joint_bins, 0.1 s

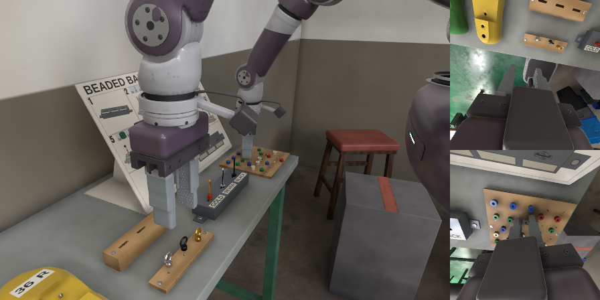R joints 4 52 32 64 0 32 -23, 520 -218 25, 0 0 -100, 34 -94 0, 18. L joints 13 20 31 100 0 28 -13, 416 269 159, 1 0 -100, 0 -100 0, 40. Torso joints 759. Base. Camera 206 540 389, 42 -82 -40, -89 -46 1

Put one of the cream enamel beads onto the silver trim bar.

128 128 128 128 128 128 128 48 128 128 128 128 128 128 128 108 128 128 128 128
